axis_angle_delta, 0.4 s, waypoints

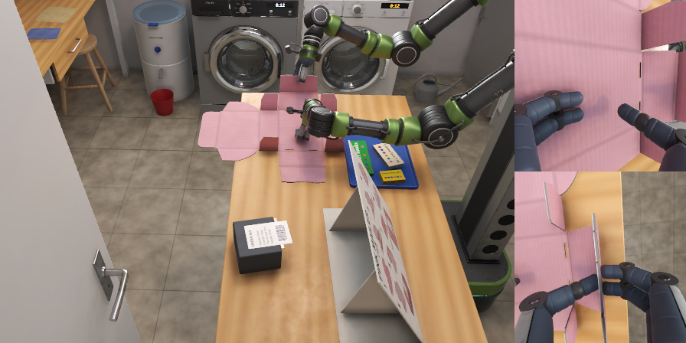R 700 -151 76, 25 8 -96, 1 -100 -8, 0, tips 0 -7 128, 12 8 130, -12 8 130. L 692 31 23, 24 -52 -82, -12 -86 50, 39, tips 0 29 129, 12 -28 130, -12 -27 132. Base. Camera 794 1318 1025, 3 -72 -69, -100 -4 0

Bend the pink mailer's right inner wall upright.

right position: 0.2 3.8 2.6; rotation: -1.00 -0.04 0.01 15.8; gripper: 0.0; thumb: 0.0 1.2 -0.8; index: 0.0 -1.1 -0.6; middle: 0.0 -1.1 -0.6
left position: -0.2 0.0 -1.8; rotation: -0.97 0.10 -0.22 2.6; gripper: 5.1; thumb: 0.0 0.0 0.0; index: 0.0 0.0 0.0; middle: 0.0 -2.4 0.3
base: 0.0 0.0 0.0
